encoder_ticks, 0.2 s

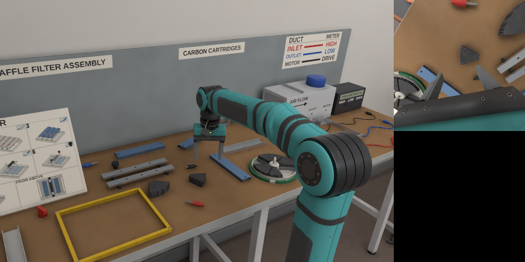R joints 26 -7 107 0 80 23, 531 -233 106, 0 0 -100, 76 65 -1, 76. Base. Camera -129 664 743, 56 -70 -44, -77 -64 4
2346,1971,3267,2045,2954,2311,76,0,0,2048

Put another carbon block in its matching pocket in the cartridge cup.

2304,1989,3291,2050,2911,2506,76,0,0,2048
